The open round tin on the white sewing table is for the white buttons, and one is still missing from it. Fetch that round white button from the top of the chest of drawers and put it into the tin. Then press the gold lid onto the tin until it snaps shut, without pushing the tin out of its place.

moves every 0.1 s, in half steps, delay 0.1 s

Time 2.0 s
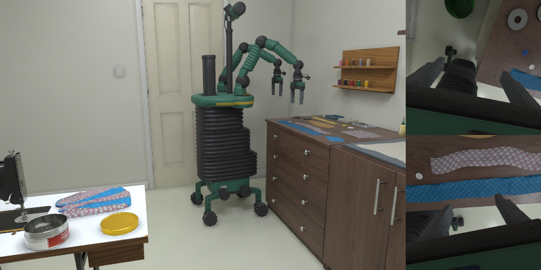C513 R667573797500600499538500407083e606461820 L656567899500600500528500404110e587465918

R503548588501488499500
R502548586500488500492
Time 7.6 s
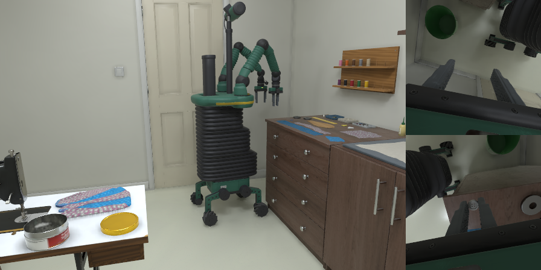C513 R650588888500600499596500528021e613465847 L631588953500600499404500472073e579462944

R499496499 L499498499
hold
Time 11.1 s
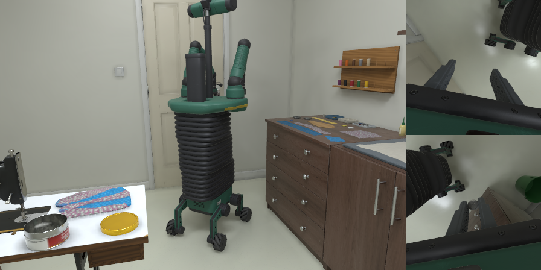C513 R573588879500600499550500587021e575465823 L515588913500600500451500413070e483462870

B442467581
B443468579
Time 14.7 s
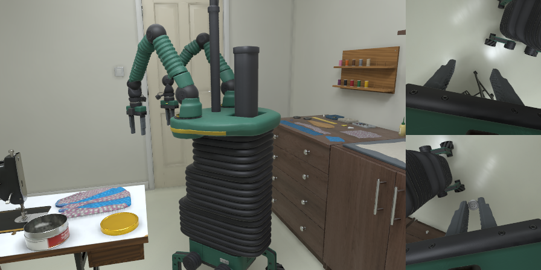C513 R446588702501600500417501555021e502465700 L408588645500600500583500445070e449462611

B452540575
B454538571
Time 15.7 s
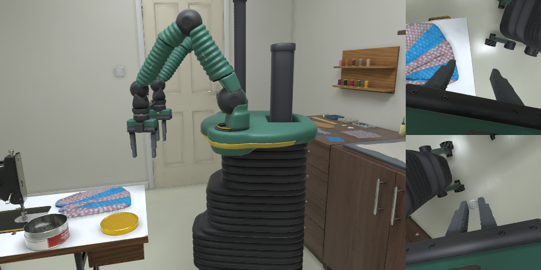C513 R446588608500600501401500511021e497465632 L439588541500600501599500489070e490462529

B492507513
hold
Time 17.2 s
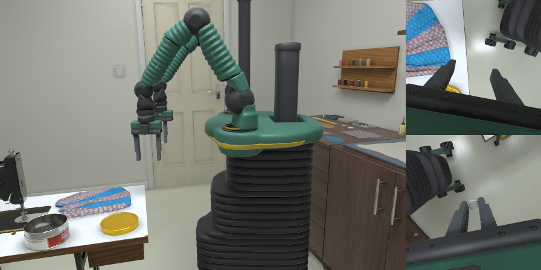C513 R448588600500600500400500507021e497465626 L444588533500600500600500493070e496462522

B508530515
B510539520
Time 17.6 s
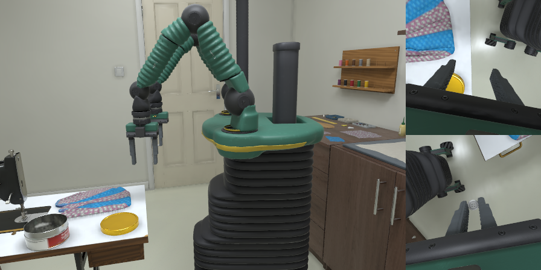C513 R443588584500600500400500502021e491465610 L442588516500600499600500498070e494462507

B514558530
B514561532
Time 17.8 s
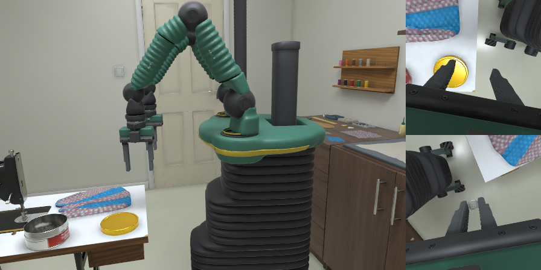C513 R439588567500600500400500498021e486465596 L440588499500600500600500502070e493462493

B514563532
B515563532
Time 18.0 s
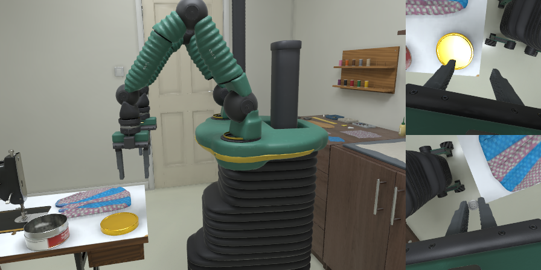C513 R435588547500600500400500493021e481465579 L440588480500600500600500507070e493462477

B515561531
B513557529
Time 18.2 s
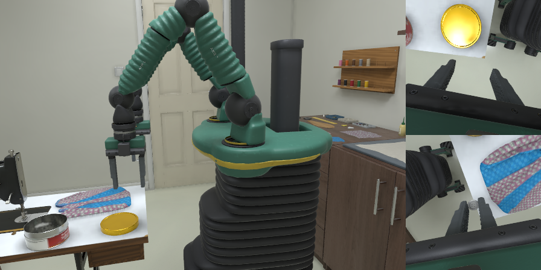C513 R433588528500600500401500488021e476465562 L441588461500600500599500512070e494462460

B512551527
B511544523
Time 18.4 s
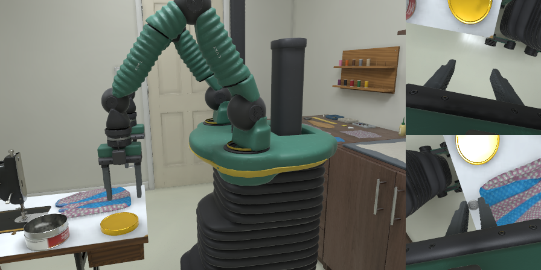C513 R431588509500600501401500484021e473465546 L442588443500600500599500517070e495462445

B509536519
B506527514
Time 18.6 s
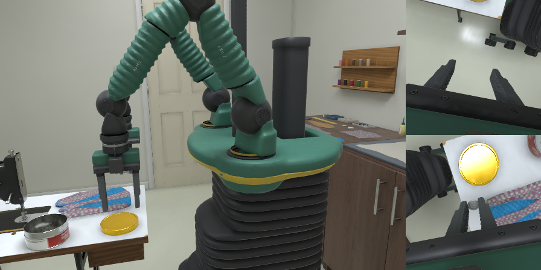C513 R430588497500600501402500481021e471465533 L443588431500600501598500520070e497462433

B504516508
B502506503
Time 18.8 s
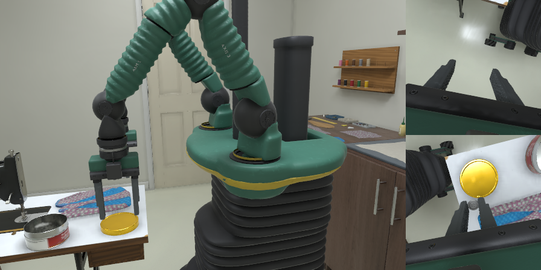C513 R430588485500600501402500478021e470465525 L445588419500600501597500523070e498462426

hold
hold
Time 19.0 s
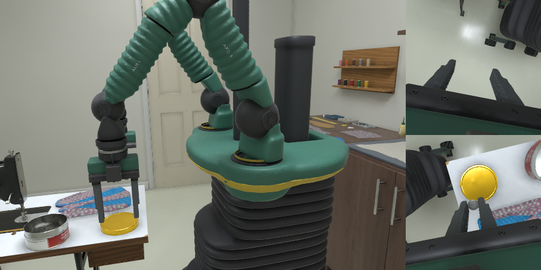C513 R430588483500600501403500477021e470465524 L446588417500600501597500523070e498462424

hold
hold
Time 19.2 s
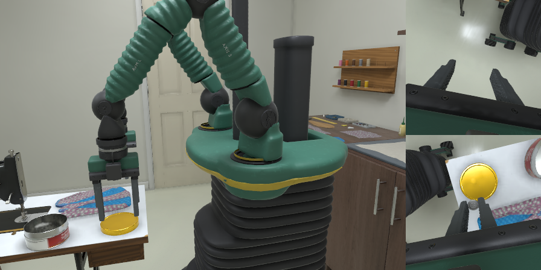C513 R430588485500600500403500477021e470465524 L445588419500600500597500523070e498462425

hold
R488502492
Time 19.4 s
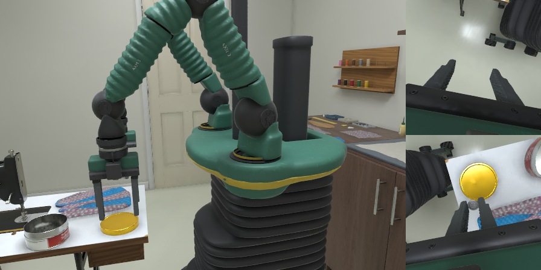C513 R430588485500600500403500477021e470465523 L445588419500600500597500523070e498462424

R468508487499500501500
R445516477
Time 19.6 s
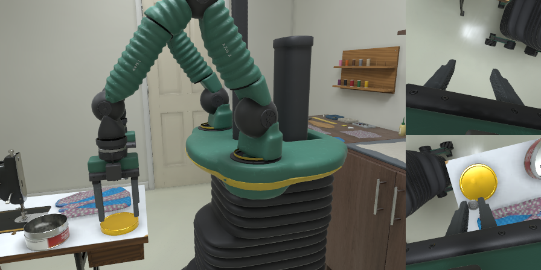C513 R429589483500600501403500477021e469465523 L446588418500600500597500523070e498462424

R427522467499500504500
R415528462497500506500
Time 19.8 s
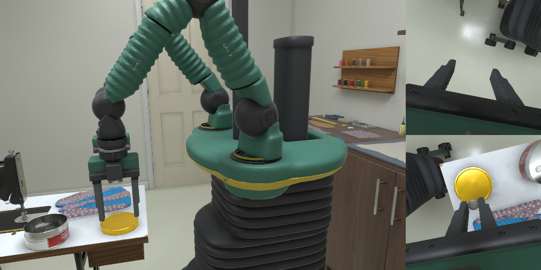C513 R423590481500600500403500477021e464469521 L446588418500600500597500523070e498462424

R409528459
R408528458497500506500
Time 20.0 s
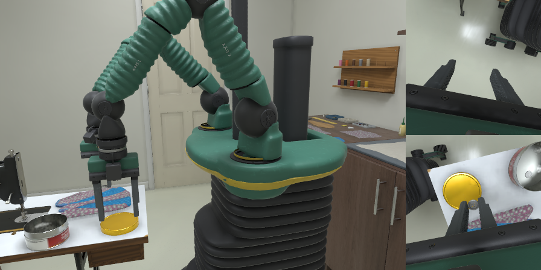C513 R414594477499600500403499477021e458474519 L445588418500600500597500523070e498462424

R408528458496500507500
R409528457496500507500
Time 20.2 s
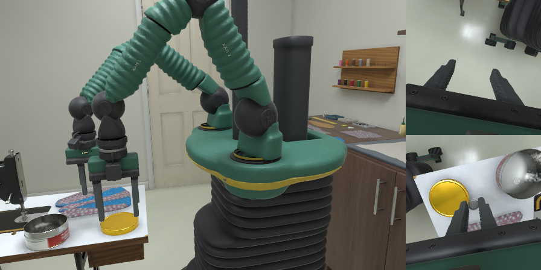C513 R405597472498600499403498477021e452482516 L445588418500600500597500523070e498462424

R408528458496500507500
R411526461
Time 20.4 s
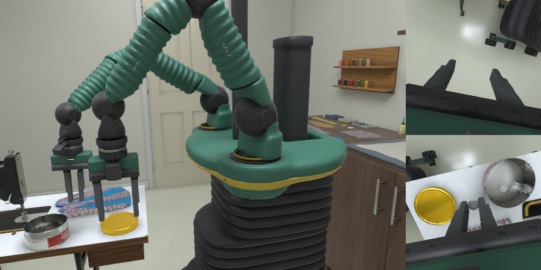C513 R395600467497600498403497477021e447490513 L445588418500600500597500523070e498462424

R417524463497500506500
R437518471497500506500
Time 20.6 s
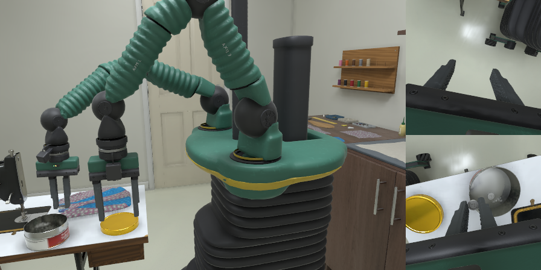C513 R385603463496600497403495477021e443500509 L445588418500600500597500523070e498462424

R458512480
R478504491499500504500 L503496503
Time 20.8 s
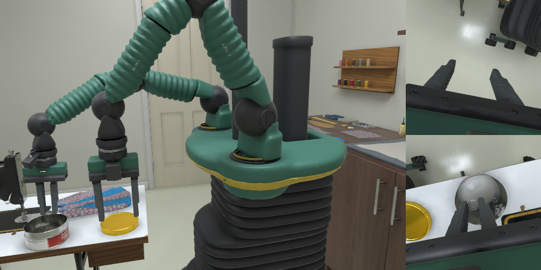C513 R378606460495600497403494477021e441509505 L445588418500600500597500523070e499462424

hold
hold
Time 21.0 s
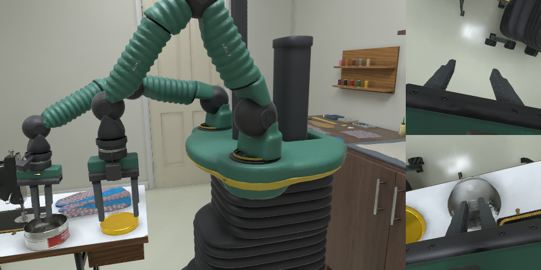C513 R375607458494600497403493477021e440513504 L445588418500600500597500523070e499462424

hold
hold
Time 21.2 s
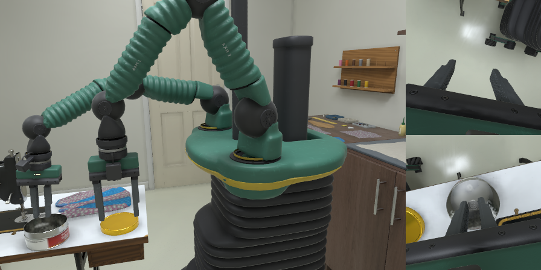C513 R375607458493600496403492477021e440513504 L445588419500600500597500523070e499462424

R506512505501500499500
R510530510503500497500
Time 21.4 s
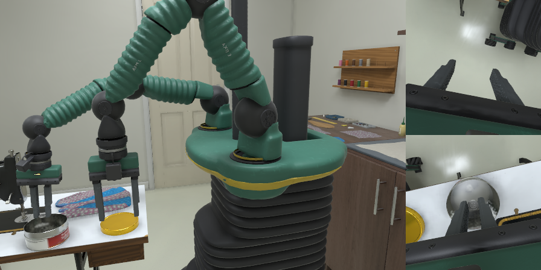C513 R375607458493600496403493477021e440513504 L445588419500600500597500523070e499462424

R512552511501500496500
R509564511
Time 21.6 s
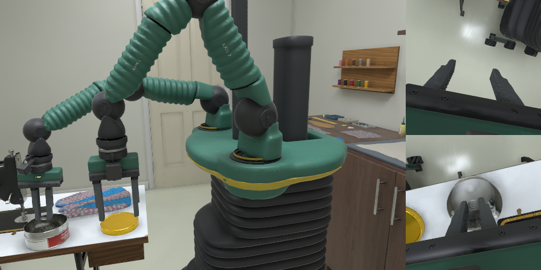C513 R376609459494600497403494477021e440515504 L445588418500600500597500523070e499462424

R506562508501500499500
R504550504
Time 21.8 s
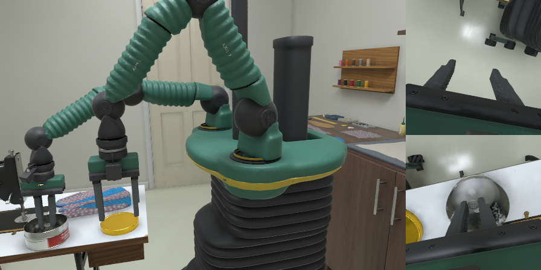C513 R377617460496600498403495477021e439519504 L445588418500600500597500523070e499462424

R504536501
R503526500
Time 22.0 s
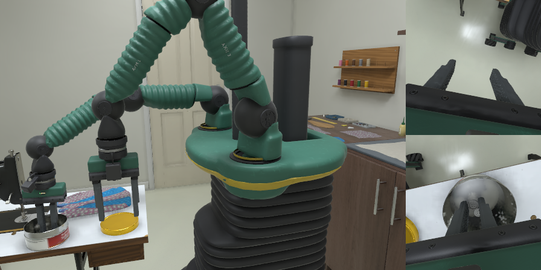C513 R377622460497600498403496477021e439524503 L445588419500600500597500523070e499462424

R501512501
R503502503499500501510
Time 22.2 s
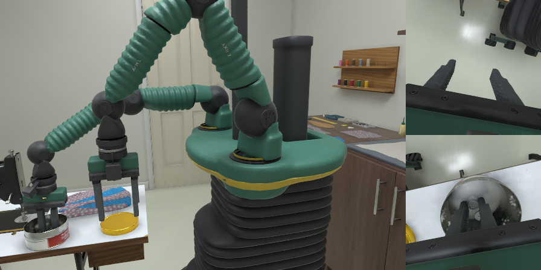C513 R377626460496600499403496477021e439527502 L445588418500600500597500523070e499462424

R501496501499500501509
R503496503
